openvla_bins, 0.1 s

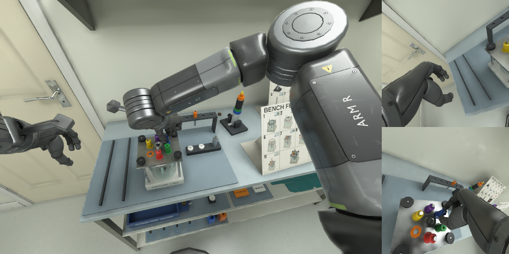R -85 33 532, 1 73 69, 31 -65 69, 5, tips 15 31 124, 16 59 125, 7 44 65, -10 42 58, -22 41 52. L -337 76 426, -1 73 68, 30 66 -69, 40, tips 15 -19 124, 24 -74 126, 6 -74 125, -10 -40 66, -21 -39 59. Base. Head -13 41. Camera 1404, 1 -73 -68

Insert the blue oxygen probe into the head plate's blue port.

128 129 129 128 128 128 0 128 128 128 128 128 128 128 128 128 128 128 128 128 128 128 128 128 128 128 128 128 105 128 128 128 128 128 128 128 128 128 128 128 128 128 128 128 128 128 128 128 128
